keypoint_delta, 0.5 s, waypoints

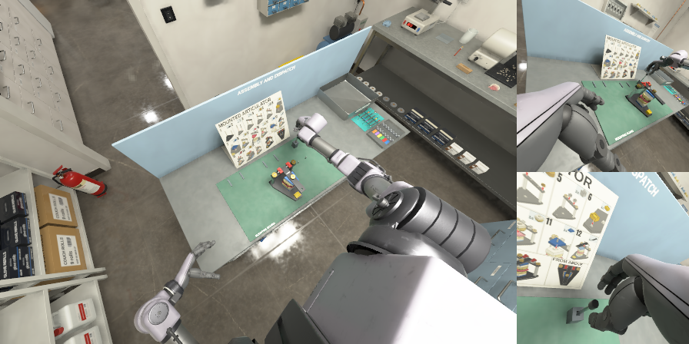R 233 803 607, 0 100 0, -6 0 100, 40, tips 15 19 125, 23 74 125, 5 75 125, -11 40 66, -27 37 59. L -165 718 -37, 82 55 16, 32 -21 -92, 96, tips 15 12 123, 26 -105 124, 5 -106 125, -16 -106 122, -40 -102 103. Base. Head -48 66. Camera 962, 0 91 41, 100 0 0

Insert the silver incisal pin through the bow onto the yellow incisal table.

R499511500500501508501501493t500506500i500495500m500495500r500501499l500500500 L500500500i500500500m500500500 B500500500
